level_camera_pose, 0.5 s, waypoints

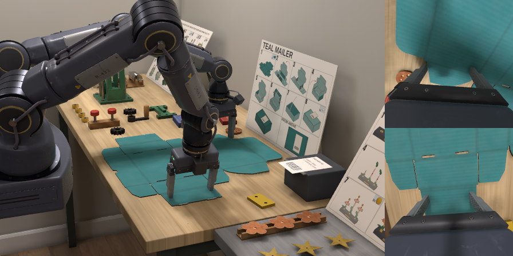R -3 623 1330, -10 97 23, 92 0 38, 100. L 80 623 1713, -2 100 -2, -79 -2 -61, 106. Base. Camera 640, 0 33 95, 100 0 0
R499656583490597523592500538100 L520656678498600498421498439106 B500500500

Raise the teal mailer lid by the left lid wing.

R499659583490597524593500537100 L518649677521593471423498436105
